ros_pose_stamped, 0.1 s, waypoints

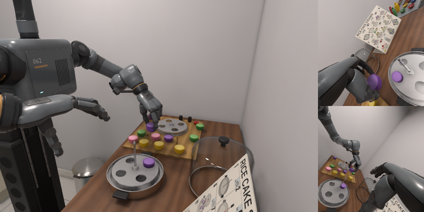R 435 -290 332, 25 44 -86, 44 75 50, 96, tips 17 -13 122, 29 106 123, 6 107 125, -18 107 121. L 517 50 199, 12 12 -99, -84 55 -3, 28, tips 16 -16 124, 26 -74 125, 6 -45 63, -13 -42 57. Base. Camera 705 -627 544, -22 91 -35, 97 24 1
right_pose: {position: {x: 0.4352, y: -0.2896, z: 0.3320}, orientation: {x: 0.252, y: 0.932, z: 0.253, w: 0.067}}
right_gripper: {position: 0.0960}
right_thumb: {thumb_x: 0.0168, thumb_y: -0.0127, thumb_z: 0.1219}
right_index: {index_x: 0.0291, index_y: 0.1060, index_z: 0.1235}
right_middle: {middle_x: 0.0056, middle_y: 0.1070, middle_z: 0.1246}
right_ring: {ring_x: -0.0180, ring_y: 0.1068, ring_z: 0.1211}
left_pose: {position: {x: 0.5171, y: 0.0505, z: 0.1993}, orientation: {x: -0.475, y: 0.876, z: 0.024, w: 0.081}}
left_gripper: {position: 0.0276}
left_thumb: {thumb_x: 0.0163, thumb_y: -0.0156, thumb_z: 0.1235}
left_index: {index_x: 0.0260, index_y: -0.0741, index_z: 0.1246}
left_middle: {middle_x: 0.0056, middle_y: -0.0453, middle_z: 0.0632}
left_ring: {ring_x: -0.0135, ring_y: -0.0422, ring_z: 0.0569}
base: {forward: 0.0000, left: 0.0000, turn_left: 0.000}

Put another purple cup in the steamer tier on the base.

right_pose: {position: {x: 0.4360, y: -0.2889, z: 0.3314}, orientation: {x: 0.256, y: 0.931, z: 0.250, w: 0.067}}
left_pose: {position: {x: 0.4996, y: 0.0218, z: 0.2112}, orientation: {x: -0.498, y: 0.863, z: 0.028, w: 0.078}}
left_gripper: {position: 0.0128}
left_thumb: {thumb_x: 0.0172, thumb_y: -0.0263, thumb_z: 0.1225}
left_index: {index_x: 0.0250, index_y: -0.0634, index_z: 0.1227}
left_middle: {middle_x: 0.0056, middle_y: -0.0453, middle_z: 0.0631}
left_ring: {ring_x: -0.0133, ring_y: -0.0418, ring_z: 0.0572}
base: {forward: 0.0001, left: 0.0000, turn_left: 0.000}
